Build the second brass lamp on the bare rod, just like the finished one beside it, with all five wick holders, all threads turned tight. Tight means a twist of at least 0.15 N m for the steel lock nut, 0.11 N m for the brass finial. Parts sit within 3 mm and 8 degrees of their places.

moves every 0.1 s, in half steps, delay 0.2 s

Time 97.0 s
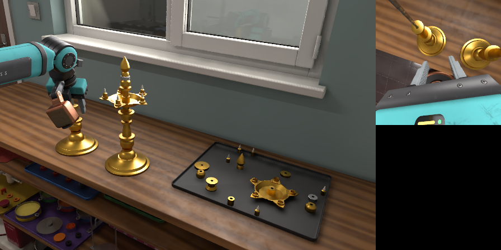C525 R415608487499590543600501500050

R586518412500504498496
R594522421
R604524431
R614528438500500498500
R624530446
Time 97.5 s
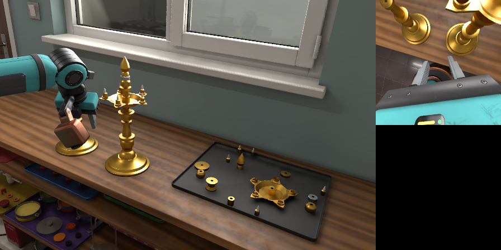C525 R430611471500590544600501498046

R633534456500498498500
R639538469
R642542483498498499500
R642544498498498499500
R642544509498498499500
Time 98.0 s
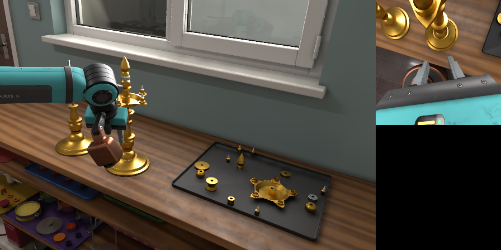C525 R455618462500590544600500500046

R640544519498498499500
R639544526498498498500
R636542531498498498500
R635542536498498498500
R633540540498498498500
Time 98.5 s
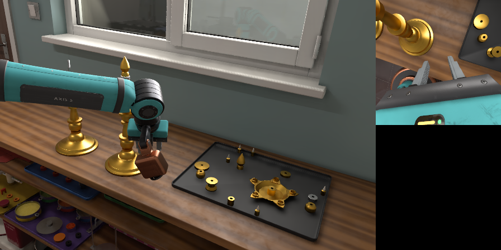C525 R483627464499590543600500502046

R631542543498498498500
R627542544498498498500
R611546540
R591550532
R558552520
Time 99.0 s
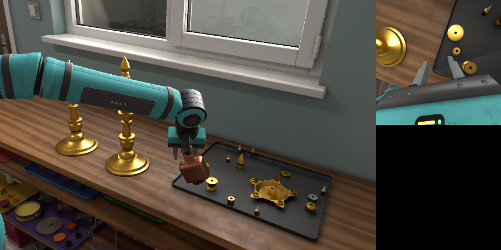C525 R510636473498591541600500504046

R528548509
R509532503
R500516498
hold
hold
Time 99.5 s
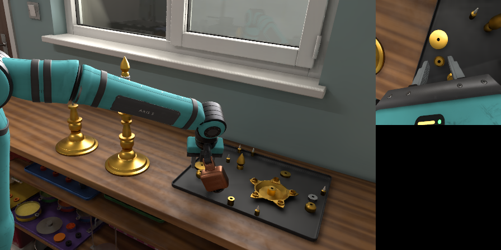C525 R520645477499591541600500504046

hold
hold
hold
R498496500
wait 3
R498512498500498500500
R498528498
R498542498
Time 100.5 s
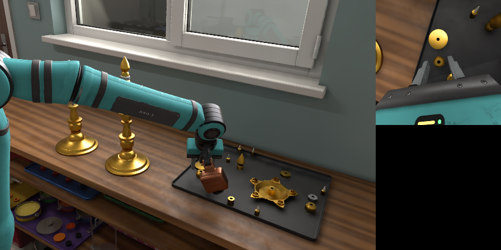C525 R520646477499591541600500503046

R498542500
R496530499
hold
hold
R498498498500500500460
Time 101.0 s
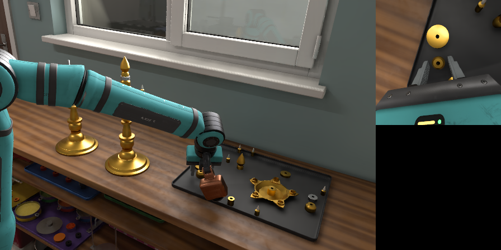C525 R520653477498591541600500504046

R500498498500500500460
R500498498500500500468
hold
hold
hold
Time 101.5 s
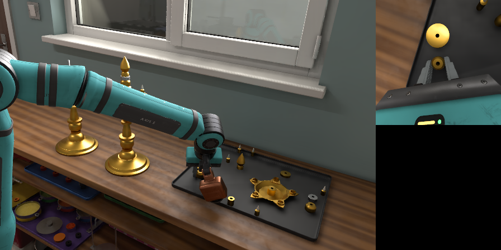C525 R520654477498591541600500504031

R498480500
R496456501
R489420506
R478392514
R464374525500498500500
R453366534
R446368542500496500500
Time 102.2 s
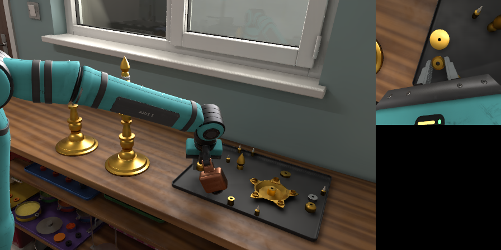C525 R519642478499591540600500504031

R441370546
R437372549502496500500
R435374549
R433374549502496500500
R432376549
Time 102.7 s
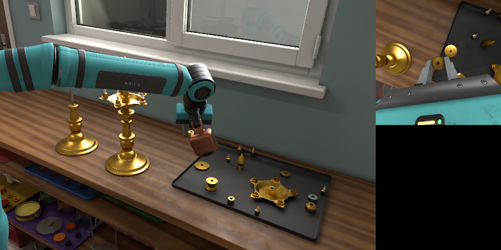C525 R508615487498592540600499506031

R430376549500496502500
R428378549
R426380549
R420382549502498500500
R411390548502498500500
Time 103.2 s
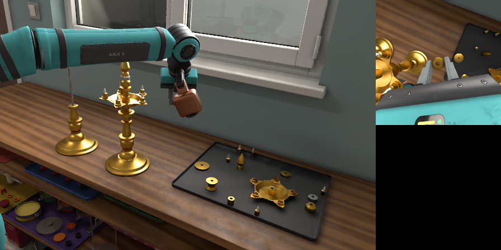C525 R494591497497592540600500508031

R401398547
R389414545
R378428540
R367444535
R361458532502502500500
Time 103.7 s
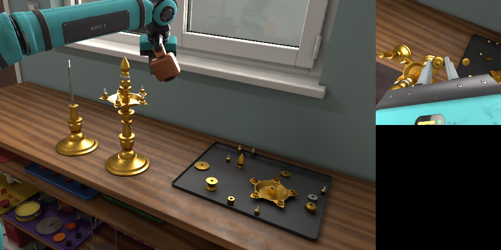C525 R473569508497592540600499508031

R357470530
R354476527502504502500
R354482524
R354486523500502502500
R354490522
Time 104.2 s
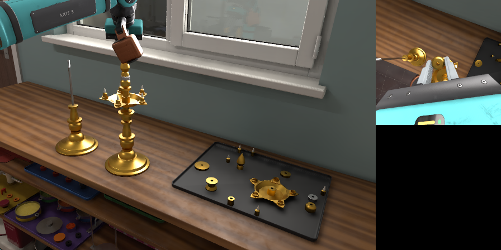C525 R447563514498591540600499507031

R353494521500502500500
R353498519
R355504519
R371510515500500502500
R395516514
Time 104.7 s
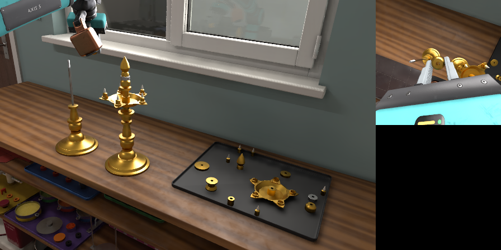C525 R415562519499592540600499504031

R432528507
R464532504
R488526500
hold
hold
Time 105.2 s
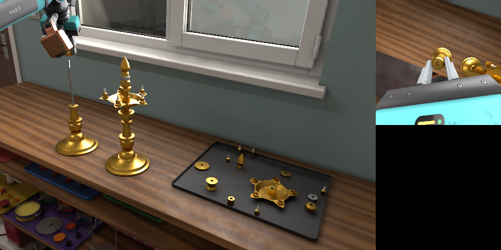C525 R401566521499592540600499505031

hold
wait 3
R499500496
hold
hold
hold
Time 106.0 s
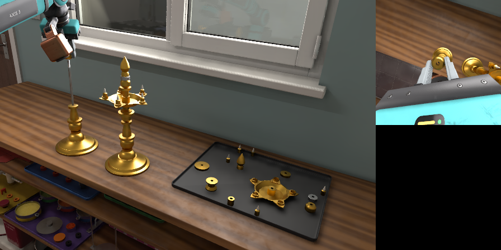C525 R400568521499592540600500505031

hold
R502498498502502500500
R502500498
R502504498
R500506498
R500510498
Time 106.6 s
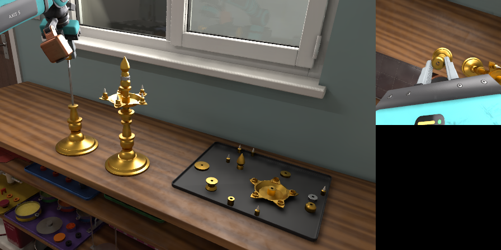C525 R401568521499591541600499504031

R500510498
hold
hold
hold
hold
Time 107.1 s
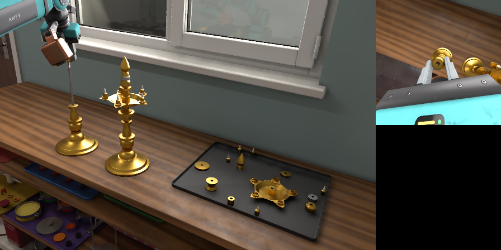C525 R401570521499591541600499504031

R499512496
R500530498
R500560498500500502500
R500584498
R499604496
R499616496500498502500
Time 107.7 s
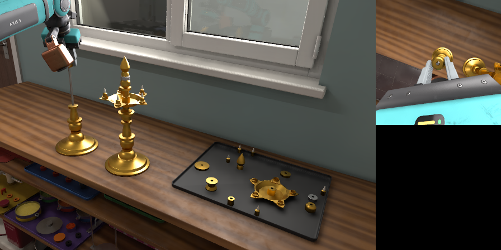C525 R401581521498591541600500504031

R500622498
R500620498
R499604496
R499584496
R499558496
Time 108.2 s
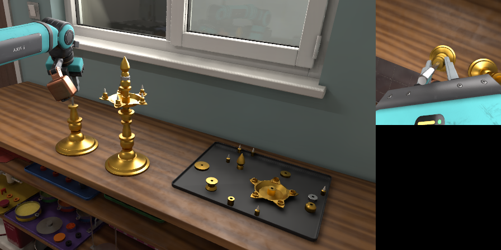C525 R401603521497591541600501505031

R499536496
R500516498
hold
hold
R500500498500500500516
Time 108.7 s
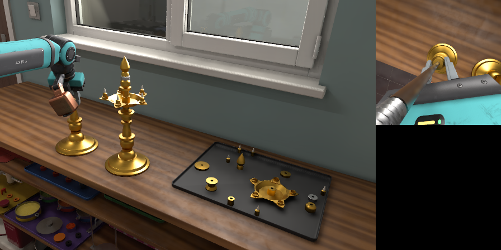C525 R401611521497591541600501505030

hold
hold
hold
R500494498
R500478498
R501462496
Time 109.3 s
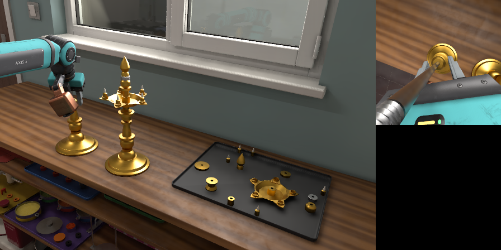C525 R401611521497591541600501505046

R511452480
R522454460
R530462424
R535474395500498500500
R539490372500496500500
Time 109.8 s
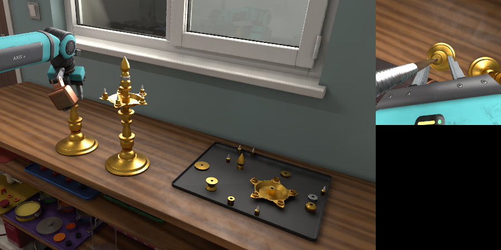C525 R403604516497591541600501505046

R542504363502494500500
R547518365502494500500
R551524369502492500500
R556526383502492500500
R560524395502490498500
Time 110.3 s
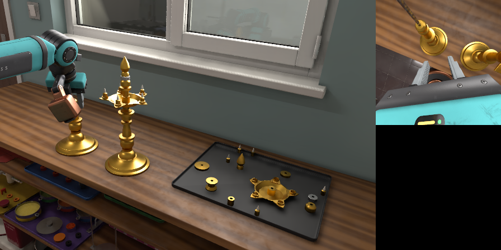C525 R413605487495590542600502510046

R569522409502488498500
R578522419502488498500
R588522429500486500522
R602522438500484500500
R619524445500480500500
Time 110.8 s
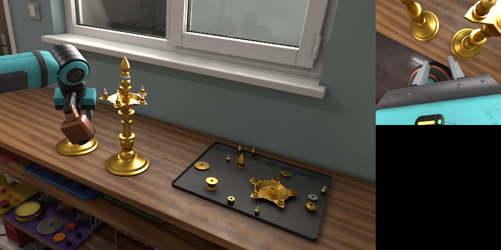C525 R428609470491589544598501519065

R632526455502478500500
R642530467500478500500
R644532483500478498500
R644536498498476498500
R643538512498476498500
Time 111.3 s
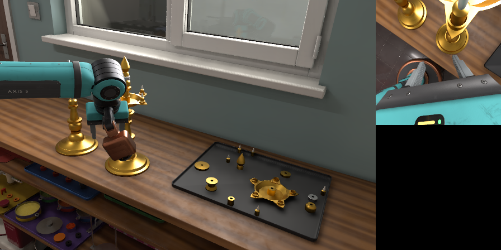C525 R454615463484589543594501533068

R640542525498476498500
R636544536498478498500
R632544542498478498500
R630544551499480498500
R626544556499480498500
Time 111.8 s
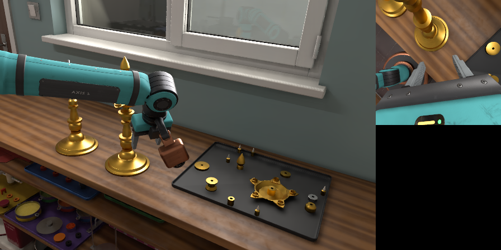C525 R483623469478590538587500549068

R621544562499480498500
R619544567497480497500
R616546571497482497500
R613548572497482497500
R602550565499484497500
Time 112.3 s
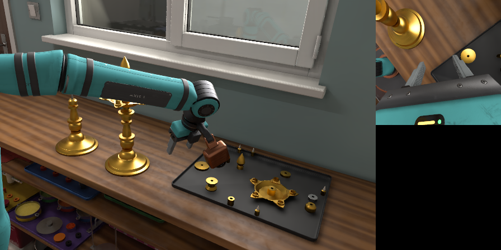C525 R505632481474591534580500560068

R584552556499486497500
R557552538
R530550521501496498500
R510538506501498498500
hold
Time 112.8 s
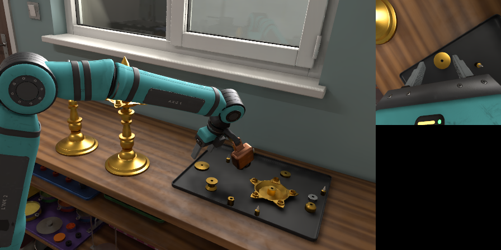C525 R522643492472591530574500567068

hold
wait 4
R496496500
hold
hold
R498496499
